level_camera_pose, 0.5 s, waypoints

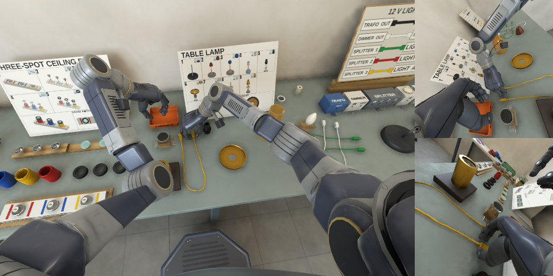R -60 667 451, -1 100 0, -98 -1 -21, 18, tips 15 32 123, 24 64 125, 6 66 124, -10 40 65, -21 39 59. L -177 496 426, 0 100 0, -83 0 -56, 28, tips 15 -25 124, 24 -68 125, 6 -68 125, -10 -40 66, -21 -39 59. Base. Camera 688, 0 84 55, 100 0 0
R485667363499600500402499479018t500500500i500500500m500500500r500500500l500500500 L456624357500600500417500444028t500500500i500500500m500500500r500500500l500500500 B500500500

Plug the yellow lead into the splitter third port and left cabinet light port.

R485668363499600500402499479007t500504501i500491501m500492501r500500501l500500501 Lt500501500l500500501
